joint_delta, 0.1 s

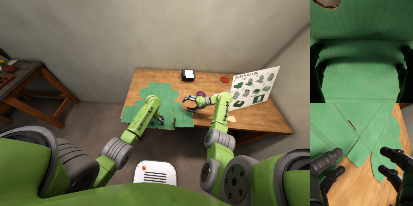R joints 23 8 47 35 90 -119 -33, 573 -201 78, 18 74 -65, 53 48 70, 62, tips 19 -39 146, 18 39 146, -18 39 147, -18 -39 147. L joints -22 -25 80 37 36 -111 -31, 446 47 14, 1 0 -100, -1 100 0, 126, tips 18 75 146, 18 -74 147, -18 -74 146, -18 74 146. Torso joints 729. Base. Camera 102 5 765, 56 5 -83, 9 -100 0

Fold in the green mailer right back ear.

R500565433482510513385502t500498500i500501500m500501500r500500500 L499512482492492513495500t500498500i500501500m500500500r500499500 T499 B500500500
